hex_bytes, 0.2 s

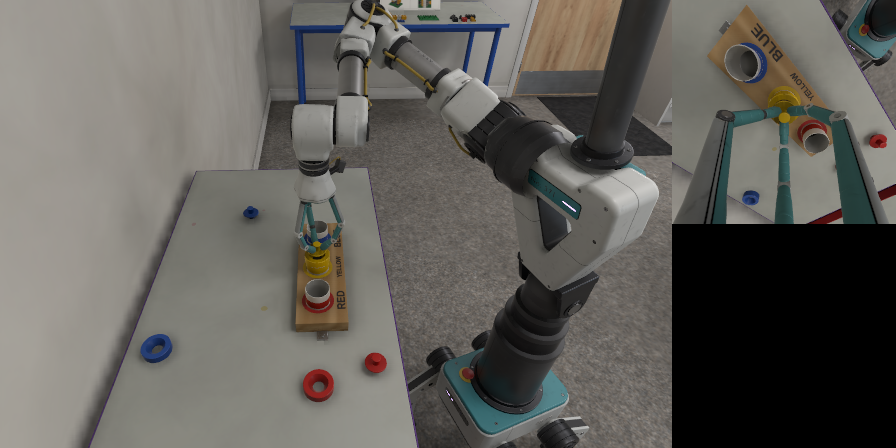R -41 644 687, 0 100 0, 35 0 -93, 11, tips 0 -11 199, 10 6 199, -11 7 199. Base. Camera 745, 0 65 76, 100 0 0

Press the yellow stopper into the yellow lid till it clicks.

802806884800800800FFF800800800800800800800800800800800800
